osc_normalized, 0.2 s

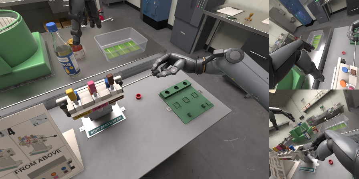R 483 -88 237, -41 84 -34, 88 47 9, 11, tips 16 33 123, 25 61 125, 6 59 124, -14 43 56. L 485 133 392, -4 6 -100, -98 19 6, 96, tips 17 13 122, 29 -106 123, 6 -107 125, -18 -107 121. Base. Head 0 50. Camera 129 -2 552, 65 0 -76, 0 -100 0

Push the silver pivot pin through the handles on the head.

[-0.008, 0.017, -0.001, 0.015, 0.007, -0.005, 0.99, 0.000, 0.000, 0.000, 0.000, 0.000, 0.000, 0.000, 0.000, 0.000, 0.000, 0.000, 0.000, 0.000, 0.000, 0.000, 0.000, 0.000, 0.000, -1.00, 0.000, 0.000, 0.000, 0.000, 0.000, 0.000, 0.000, 0.000, 0.000, 0.000, 0.000, 0.000, 0.000, 0.000, 0.000, 0.000, 0.000]
